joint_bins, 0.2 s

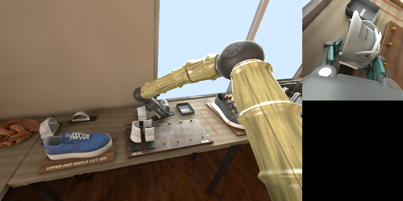R joints 117 1 47 87 -87 -81 -45, 832 9 22, 32 -56 -76, -86 -51 1, 68. Torso joints 516. Camera 139 10 565, 83 9 -55, 11 -99 0

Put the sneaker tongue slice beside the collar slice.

128 128 128 128 128 128 128 63 128
